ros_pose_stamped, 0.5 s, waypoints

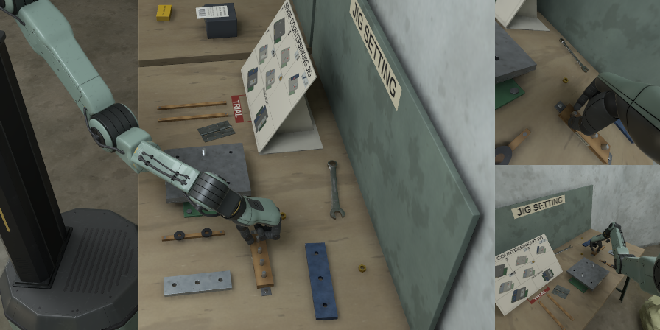R 684 -346 35, 0 0 -100, 90 44 0, 8, tips 20 37 149, 21 75 150, 8 53 90, -13 48 80. Base. Camera 736 -1307 1223, -6 71 -70, 100 8 0
pose: {position: {x: 0.6842, y: -0.3459, z: 0.0354}, orientation: {x: 0.531, y: 0.847, z: 0.000, w: 0.001}}
gripper: {position: 0.0080}
thumb: {thumb_x: 0.0198, thumb_y: 0.0368, thumb_z: 0.1491}
index: {index_x: 0.0212, index_y: 0.0753, index_z: 0.1500}
middle: {middle_x: 0.0079, middle_y: 0.0526, middle_z: 0.0897}
ring: {ring_x: -0.0135, ring_y: 0.0485, ring_z: 0.0800}
base: {forward: 0.0000, left: 0.0000, turn_left: 0.000}

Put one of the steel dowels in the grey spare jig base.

pose: {position: {x: 0.6842, y: -0.3459, z: 0.0354}, orientation: {x: 0.531, y: 0.847, z: -0.003, w: -0.002}}
gripper: {position: 0.0000}
thumb: {thumb_x: 0.0193, thumb_y: 0.0456, thumb_z: 0.1484}
index: {index_x: 0.0222, index_y: 0.0670, index_z: 0.1501}
middle: {middle_x: 0.0077, middle_y: 0.0526, middle_z: 0.0895}
ring: {ring_x: -0.0135, ring_y: 0.0485, ring_z: 0.0803}
